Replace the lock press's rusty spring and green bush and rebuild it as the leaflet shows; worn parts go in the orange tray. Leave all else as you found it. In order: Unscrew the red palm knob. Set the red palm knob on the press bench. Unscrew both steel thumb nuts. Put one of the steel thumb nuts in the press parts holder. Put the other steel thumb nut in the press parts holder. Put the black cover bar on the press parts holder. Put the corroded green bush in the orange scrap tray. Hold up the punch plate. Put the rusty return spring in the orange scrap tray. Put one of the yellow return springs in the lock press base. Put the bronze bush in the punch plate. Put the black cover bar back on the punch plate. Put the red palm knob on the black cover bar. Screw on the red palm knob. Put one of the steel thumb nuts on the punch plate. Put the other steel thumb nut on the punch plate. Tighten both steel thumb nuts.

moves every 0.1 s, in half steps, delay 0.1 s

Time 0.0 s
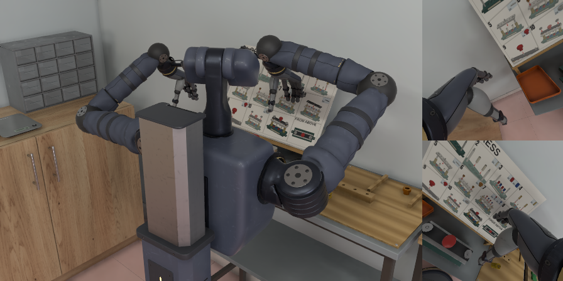C525 R552625589500600500562500578096t515488623i521606624m504606625r487607622l472604602e601593524 L474643647500600500438500422096t515512623i521394624m504394625r487393622l472396602e399640599

hold
B496500499
B487500496
B475500491
B463500487
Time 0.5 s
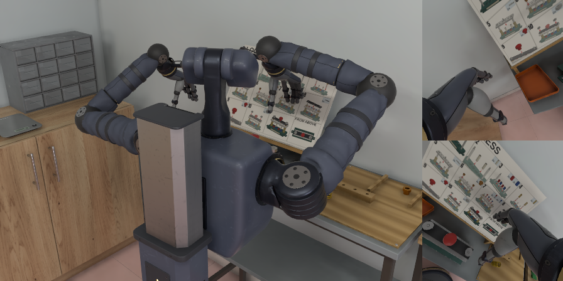C525 R551625587500600500563500578096t515488623i521606624m504606625r487607622l472604602e600593521 L473643645500600500437500422096t515512623i521394624m504394625r487393622l472396602e398640598

B452501483
B444501480
B439501479
R499498498 B437501479
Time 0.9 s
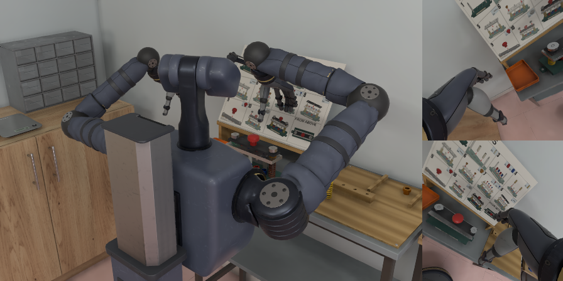C525 R542625566500600500567500575096t515488623i521606624m504606625r487607622l472604602e589593501 L467643628500600500433500425096t515512623i521394624m504394625r487393622l472396602e391640587

L500500500 B437501478
B439501480
B445501482
R501502502 L500500500 B453501484
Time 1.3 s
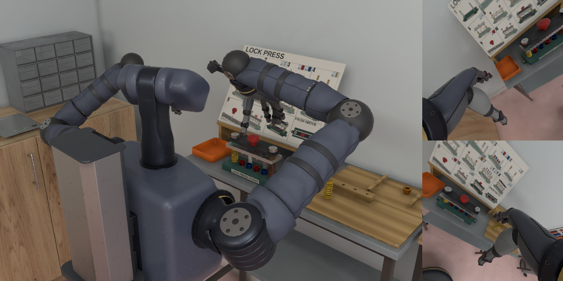C525 R528624542500600500571500570096t515488623i521606624m504606625r487607622l472604602e571593474 L458643609500600500429500430096t515512623i521394624m504394625r487393622l472396602e379640573

B463501488
B475500492
B488500497
B497500504
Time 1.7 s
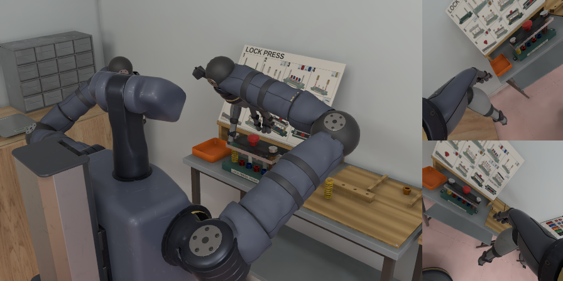C525 R521624530500600500574500568096t515488623i521606624m504606625r487607622l472604602e560594458 L452642599500600500427500432096t515512623i521394624m504394625r487393622l472396602e372640564

B500500515
B501500529
R494498500 L494498500 B501500542
B500500553
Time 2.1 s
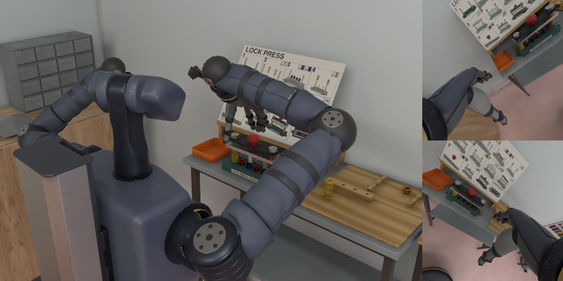C525 R516625534500600500569500572096t515488623i521606624m504606625r487607622l472604602e559594462 L444643599500600500431500428096t515512623i521394624m504394625r487393622l472396602e367640561

L496500501 B500500562
L498500499 B500500568
B500500573
B500500575
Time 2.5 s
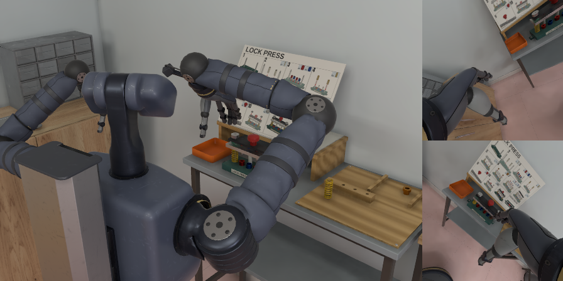C525 R498625546500600500555500584096t515488623i521606624m504606625r487607622l472604602e554593482 L414643596500600500446500416096t515512623i521394624m504394625r487393622l472396602e348641544

B500500575
B500500571
B500500565
B500500557
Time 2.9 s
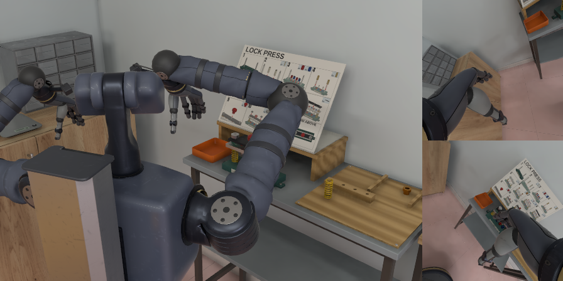C525 R475625554500600500535500594096t515488623i521606624m504606625r487607622l472604602e543593505 L382643584500600500465500406096t515512623i521394624m504394625r487393622l472396602e329641519

B500500547
B500500535
L502500501 B500500522
R504500499 L504500501
